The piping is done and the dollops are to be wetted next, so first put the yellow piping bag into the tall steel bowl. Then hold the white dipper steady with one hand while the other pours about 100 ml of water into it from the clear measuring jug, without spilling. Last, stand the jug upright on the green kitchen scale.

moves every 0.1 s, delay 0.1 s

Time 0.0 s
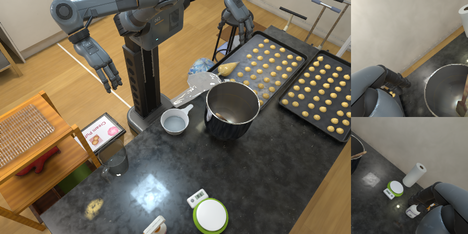C556 R442657399499600501572501430096t517487622i529606624m506607625r482607621e490624467 L559655455500600500428500569096t517513622i529394624m506393625r482393621e579637547

hold
Lm500502500
Lm500519499r501511502
Lm500544486r504542495
Li500501500m500555464r505563468
Lm500541458r504551450
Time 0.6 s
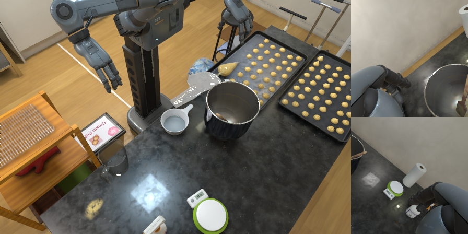C556 R442657399499600500572501430096t517487622i529606624m506607625r482607621e490624467 L559655455500600500428500569080t517513622i529395624m506438609r486437614e579637547

Lm500518469r501523457
hold
Lm500502494r500501493
Li500503501m500500496r500500495
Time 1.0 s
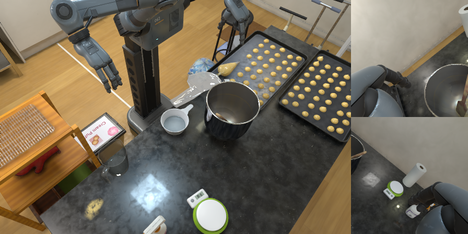C556 R442657399499600500572501430096t517487622i529606624m506607625r482607621e490624467 L559655455500600500428500569071t517513622i529395624m506456578r487460571e579637547

L501502502t500498501i500504502
L502507504t500499500i500503501
L505514508501501501500t500496501i500504500m500500499
L509521513502502502500t500495501i500503500
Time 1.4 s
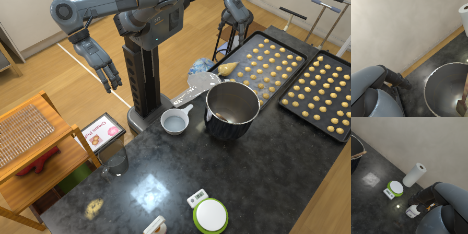C556 R442657399499600501572501430096t517487622i529606624m506607625r482607621e490624467 L560659457499600500428499570066t517511622i528400625m506456575r487460567e581639549

L512530518502502502500t500494501i500502500
L514538522502502502500t500485502i499511502m500500498r500499498
L516542525503502503500t500496500i500504500m500501500r500499500
L516544526503503503500t500496500i500503500m500500501
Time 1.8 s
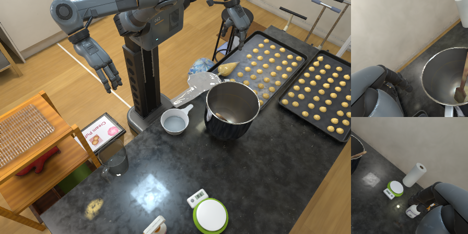C556 R442657399499600501572501430096t517487622i529606624m506607625r482607621e490624467 L566674466496600504431495572051t517499624i528408626m506456574r487459566e588647560

L516544526503503503500t500498499i500500499m500500501r500500501
L516544526503502503500t500496500i500503500
L516543525503502503500t500495500i500504500
L516544525503503502500t500495500i500505500
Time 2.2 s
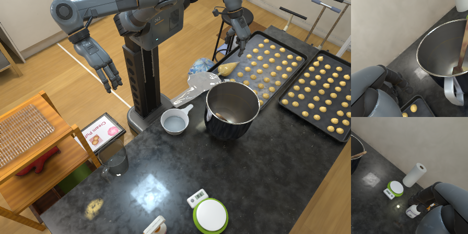C556 R442657399499600501572501430096t517487622i529606624m506607625r482607621e490624467 L573694478492599508434489574047t517497624i528410625m506456575r487459567e593656574

L516544525503503502500
L515544525503502503500t500496500i500504500
L511545524503502503500t500496500i500504500e497510526
L507545524503502503500i500505500
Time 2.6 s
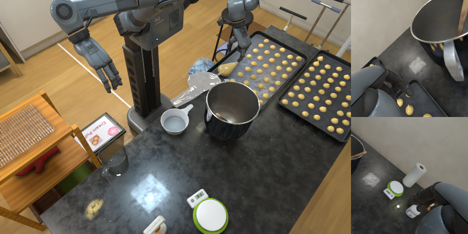C556 R442657399499600501572501430096t517487622i529606624m506607625r482607621e490624467 L579714489489599513437483576039t517492624i527415625m506456575r487459567e593662587

L503545523503501503500t500497500i500504500
L499547522503500502500t500497500i500504500
L496546519503500502500i500505500
L494545517503500502500t500498500i500505500
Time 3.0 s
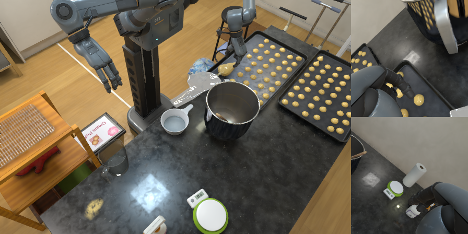C556 R442657399499600501572501430096t517487622i529606624m506607625r482607621e490624467 L579734498486597518439477576033t517488624i527420625m506456575r487459567e592667594

L493542515502500502500t500497500i500505500
L494538513t500497500
L495531510t500496500
L495525506501500500500t500498500i500504499
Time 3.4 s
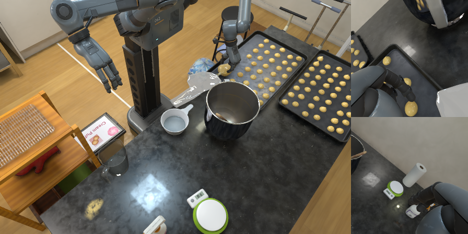C556 R442657399499600500572501430096t517487622i529606624m506607625r482607621e490624467 L577751504484597520439475575028t517485624i526425625m506456575r487459567e592672596

L496518503t500490499i499511498m500500498r500500498
L498511502500500500500t500499500i500501500m500500499r500501500
L500506502t499500500i500496501m500500501e500497500
L500502501m500500501r500500501e500497499
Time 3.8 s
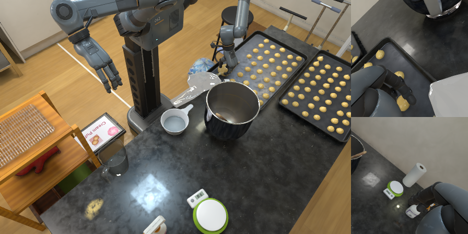C556 R442657399499600500572501430096t517487622i529606624m506607625r482607621e490624467 L576757506484597520440474575023t517482623i526427625m506456575r487460567e593674595

hold
hold
L500500500i500499500
L499503500
L498508502
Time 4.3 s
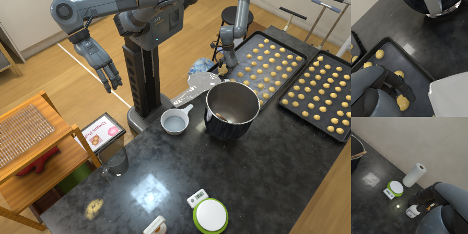C556 R442657399499600500572501430096t517487622i529606624m506607625r482607621e490624467 L575757505484597520440474575025t517482623i526425625m506456575r487460567e593674595

L497515503
L496521504t500497500i499504500
L495523505t500495500i499506500
L496521504t500495500i499506500
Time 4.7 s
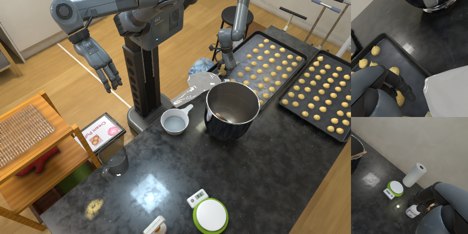C556 R442657399499600500572501430096t517487622i529606624m506607625r482607621e490624467 L574765507484597520440474575023t517481623i526427625m506456575r487460567e593677594

L497515503t500496500i499505500
L498510502t500496500
Lt500498500i499504499
Lt501490498i499511497m500500498r500500498
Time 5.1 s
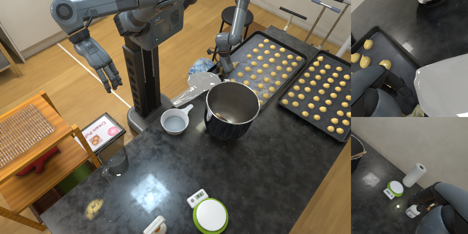C556 R442657399499600500572501430096t517487622i529606624m506607625r482607621e490624467 L573771508484597520440474575014t517476624i525433625m506456575r487460567e594680593

Lt500499500i500502500m500499500r500500499
Lt501494499i500506499m500500499r500500499
Lt501487496i499513495m500500497r500500497
Lt502477492i498523490
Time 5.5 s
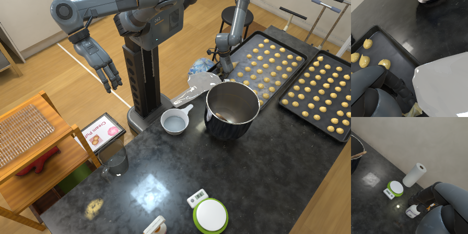C556 R442657399499600500572501430096t517487622i529606624m506607625r482607621e490624467 L573771508484597520440474575005t517470623i525440624m506456574r487460566e593680593

Lt502480493m500500497r500500497
Lt501489497i499509497m500500497r500500497
Lm500500497
Lt501504502i501494503m500500504r500500504
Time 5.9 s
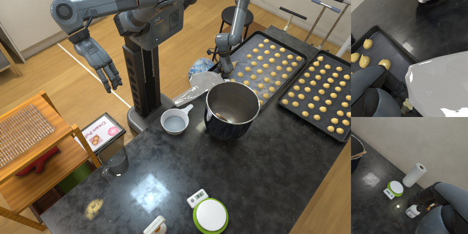C556 R442657399499600500572501430096t517487622i529606624m506607625r482607621e490624467 L573771508484597520440474575000t516459620i524451621m506456569r487460561e594680593

Lt502494499i500504499m500500503r500500503
Lt501500501i500497501m500500505r500500504
Lt502492498i500506498m500500499r500500499
Lt502486495i499512495m500500497r500500497
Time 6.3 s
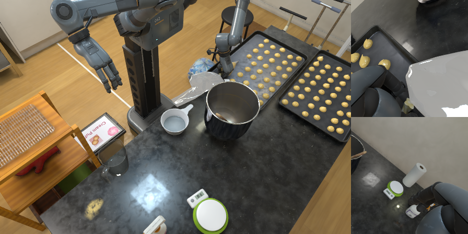C556 R442657399499600500572501430096t517487622i529606624m506607625r482607621e490624467 L573771508484597520440474575000t517460622i524448622m506456573r487460565e593680593

hold
Li499512494m500500497r500500497
Lt503487495i499512494m500500497r500500497
Lt503486495i499513494m500500497
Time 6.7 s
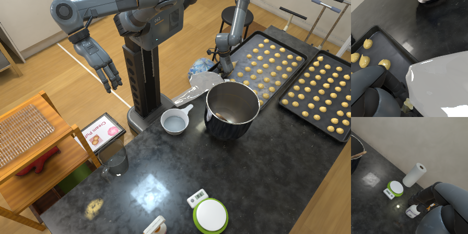C556 R442657399499600500572501430096t517487622i529606624m506607625r482607621e490624467 L573771508484597520440474575000t515458621i524450622m506456569r487460561e593680593

L500499501t504485494i499513493m500500497r500499497
L501497501t504485494i499514493m500500497
L502493502t504484493i499515492m500500497
L503488503m500499498r500499499
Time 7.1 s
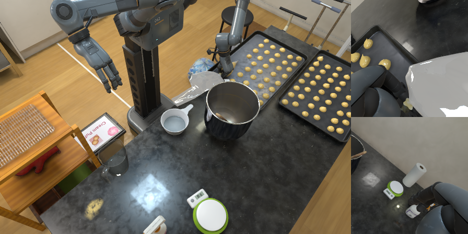C556 R442657399499600500572501430096t517487622i529606624m506607625r482607621e490624467 L573770508484597520439474575000t515458621i524450622m506456565r487459558e593679594

L505483505t504483493i499516492
L507477506r500499499
L508473507t505482492i499517491
L509469508t505482492
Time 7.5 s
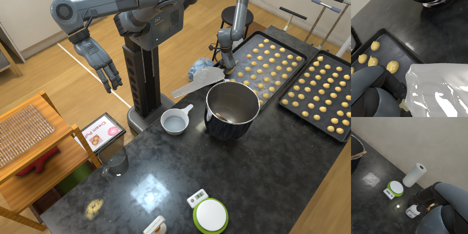C556 R442657399499600501572501430096t517487622i529606624m506607625r482607621e490624467 L576761511484597520439474575000t514457621i524450622m506455564r486458557e591673600

L509467509
L510466509
L510465508
L510463508i499517491
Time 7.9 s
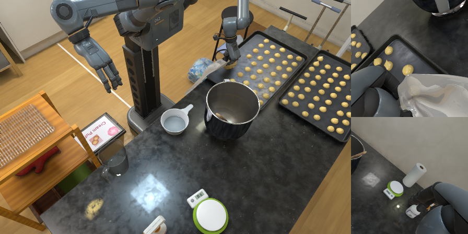C556 R442657399499600501572501430096t517487622i529606624m506607625r482607621e490624467 L580747514484597520439474575000t514455621i524451622m506455564r486457556e585665608

L510462508
L510461508t506484493i499516491
L511459506t505489496i499512495
L511459503500500500500t505493498i500507497m500500501r500500501
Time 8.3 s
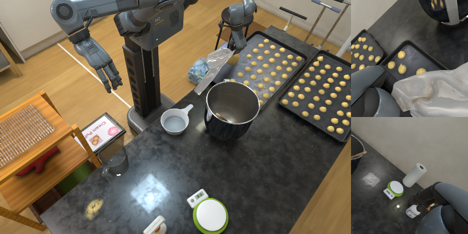C556 R442657399499600501572501430096t517487622i529606624m506607625r482607621e490624467 L585730518484597520439474575000t513455621i524452622m506455564r486457556e579660615

L511459498m500501502r500500502
L511459493499501499500t504491497i499509496r500501502
L511459486498501498500t504489496i499511495m500500502
L511459480497501498500t504488495
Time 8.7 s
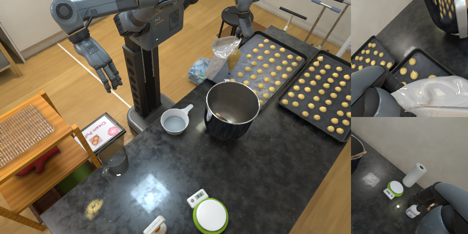C556 R442657399499600500572501430096t517487622i529606624m506607625r482607621e490624467 L589712516485597519440476576000t514457622i524451623m506456565r487458558e579658614

L511459475497501497500t504487495i499513494e514496479
L511459471497501497500t505486494i499513493
L509460469496501497500t505485494i499514493m500500499
L507462467496501497500t506484494i499515492
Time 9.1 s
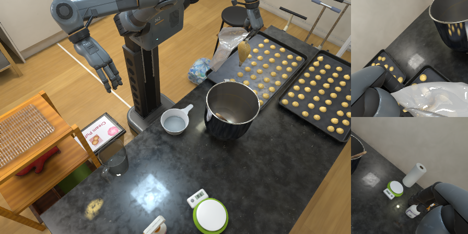C556 R442657399499600500572501430096t517487622i529606624m506607625r482607621e490624467 L594694504489598514440482578000t513456621i524452623m506455566r487458559e585656603

L506464465497501497500t506483493i499515492r500499499
L504466462497502497500t506483493i499516491m500500499
L502469460496502497500t506482492i498517490
L500472458496502497500t507481492i499518490m500500499r500500499
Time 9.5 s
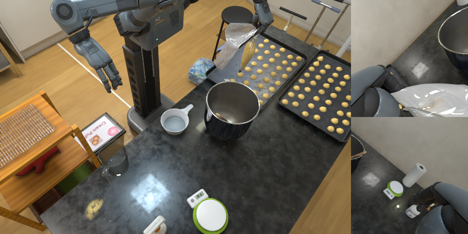C556 R442657399499600500572501430096t517487622i529606624m506607625r482607621e490624467 L597679488493599509442488580000t513455621i524452622m506455565r487458558e591654586

L498474457497502497500t507481491m500500499
L497475455497502497500
L496476454497502498500m500500499
L495476455497503498500t507483492
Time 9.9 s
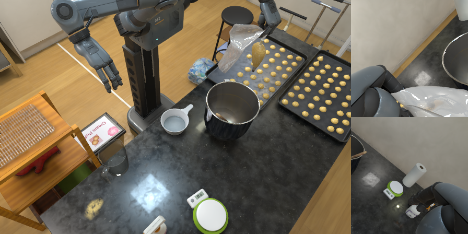C556 R443657399499600500572501430096t517487622i529606624m506607625r482607621e490624467 L596668469496600505444493583000t512453620i523454622m506455564r486458557e591651566

L495478456496503497500
L494481458496503498500
L492484461497504498500
L490487464498505498500
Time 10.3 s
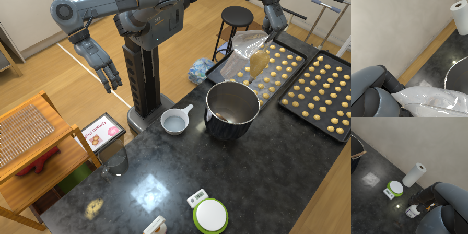C556 R442657399499600500572501430096t517487622i529606624m506607625r482607621e490624467 L594659449498600502448498585000t512453620i523454622m506455564r486458557e585647548

L488491466498506499500
L485495468499506499500
L484497471499506499500
L485498474499506500500
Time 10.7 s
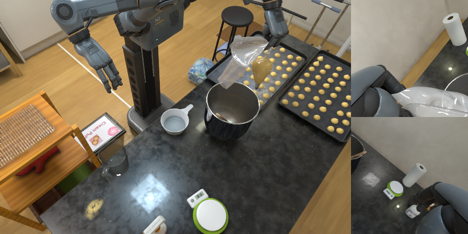C556 R442657399499600500572501430096t517487622i529606624m506607625r482607621e490624467 L588656434500600501456499590000t512453620i523454622m506455564r486458557e577645534

L487499479499506500500
L490499483499505499500
L493498488499503500500
L495499492500502500500
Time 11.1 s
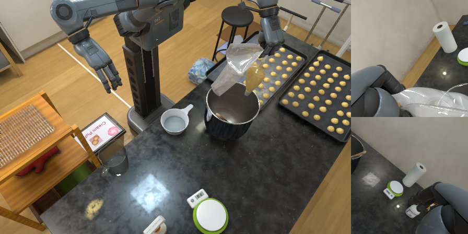C556 R442657399499600500572501430096t517487622i529606624m506607625r482607621e490624467 L583656425500600500463500593000t512453620i523454622m506455564r486458557e571646527

L497499496
hold
L499498500499500500500
L500499501
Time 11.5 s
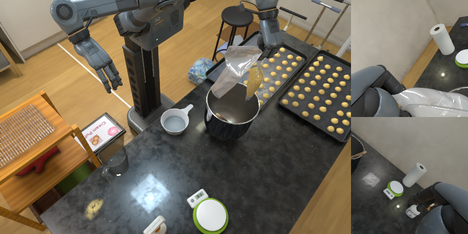C556 R442657399499600501572501430096t517487622i529606624m506607625r482607621e490624467 L582656423500600501464499593000t512453620i523454622m506455564r486458557e570646525

hold
hold
hold
hold
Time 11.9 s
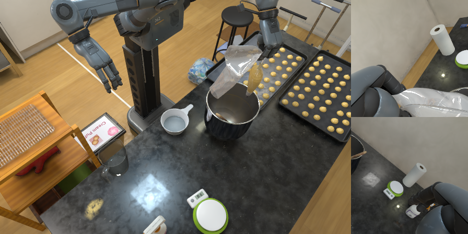C556 R442657399499600500572501430096t517487622i529606624m506607625r482607621e490624467 L582657423500600500464500593000t512453620i523454622m506455564r486458557e570646526

hold
hold
hold
hold
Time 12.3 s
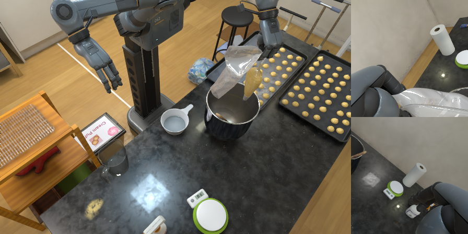C556 R442657399499600501572501430096t517487622i529606624m506607625r482607621e490624467 L582657423500600500464500593000t512453620i523454622m506455564r486458557e570646526

hold
hold
hold
hold
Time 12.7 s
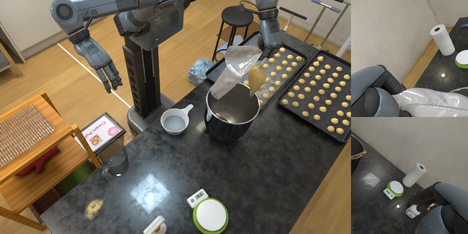C556 R442657399499600501572501430096t517487622i529606624m506607625r482607621e490624467 L582657423500600500464500593000t512453620i523454622m506455564r486458557e570646526

hold
hold
hold
hold
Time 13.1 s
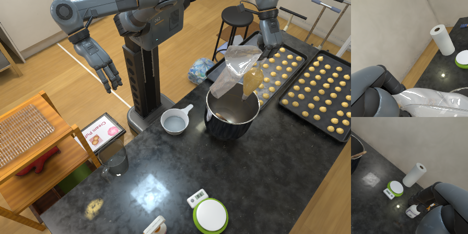C556 R442657399499600501572501430096t517487622i529606624m506607625r482607621e490624467 L582657423500600500464500593000t512453620i523454622m506455564r486458557e570646526

hold
hold
hold
hold
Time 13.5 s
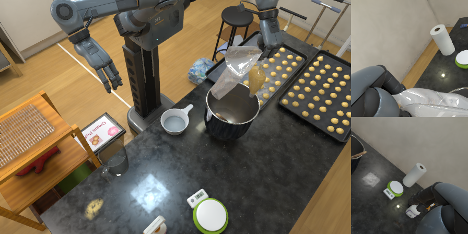C556 R442657399499600501572501430096t517487622i529606624m506607625r482607621e490624467 L582657423500600500464500593000t512453620i523454622m506455564r486458557e570646526

hold
hold
hold
hold
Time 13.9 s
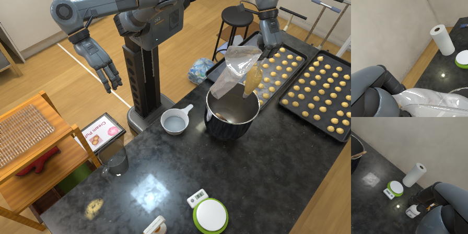C556 R442657399499600501572501430096t517487622i529606624m506607625r482607621e490624467 L582657423500600500464500593000t512453620i523454622m506455564r486458557e570646526

hold
hold
hold
hold
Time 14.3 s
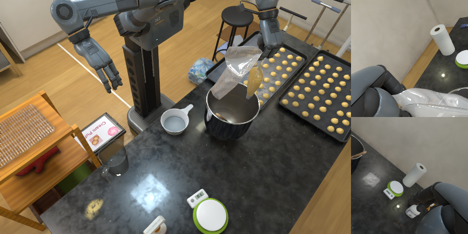C556 R442657399499600501572501430096t517487622i529606624m506607625r482607621e490624467 L582657423500600500464500593000t512453620i523454622m506455564r486458557e570646526

hold
hold
hold
hold
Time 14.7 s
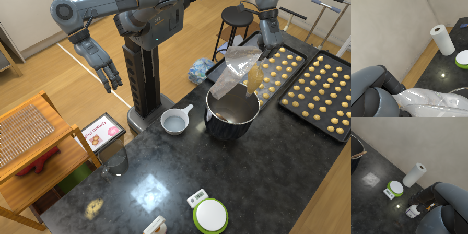C556 R442657399499600501572501430096t517487622i529606624m506607625r482607621e490624467 L582657423500600500464500593000t512453620i523454622m506455564r486458557e570646526

hold
hold
hold
hold
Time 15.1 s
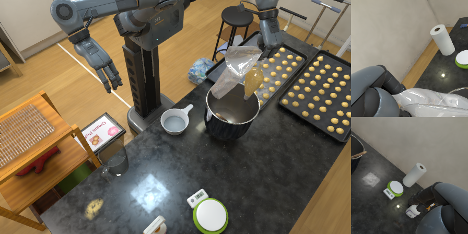C556 R442657399499600501572501430096t517487622i529606624m506607625r482607621e490624467 L582657423500600500464500593000t512453620i523454622m506455564r486458557e570646526

hold
hold
hold
hold
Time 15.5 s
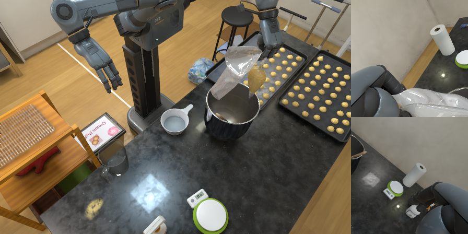C556 R442657399499600501572501430096t517487622i529606624m506607625r482607621e490624467 L582657423500600500464500593000t512453620i523454622m506455564r486458557e570646526

hold
hold
hold
hold
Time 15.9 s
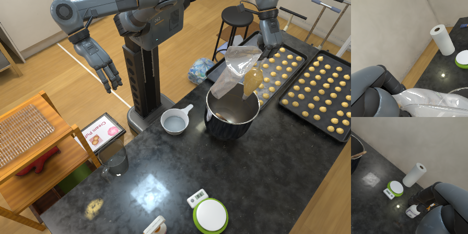C556 R442657399499600501572501430096t517487622i529606624m506607625r482607621e490624467 L582657423500600500464500593000t512453620i523454622m506455564r486458557e570646526

hold
hold
hold
hold
